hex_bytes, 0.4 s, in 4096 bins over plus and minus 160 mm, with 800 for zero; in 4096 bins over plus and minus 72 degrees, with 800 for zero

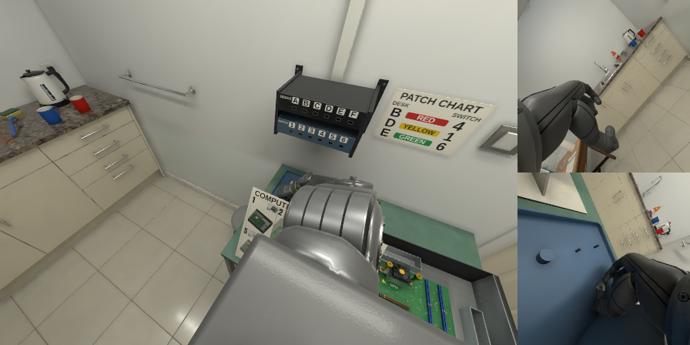R 120 768 560, 3 97 23, -99 0 13, 7, tips 15 24 91, 15 51 92, 5 37 55, -8 33 50, -18 33 45. L -565 395 -104, -40 91 14, 71 40 -58, 28, tips 13 -11 91, 13 -67 92, 5 -36 62, -8 -34 55, -18 -33 50. Base. Head -60 46. Camera 772, 0 72 70, 100 0 0

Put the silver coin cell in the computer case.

7DD807782800800800FFF800800800800800800800800800800800800800800800800800800800800800A56800800800800800800800800800800800800800800800800800800800800
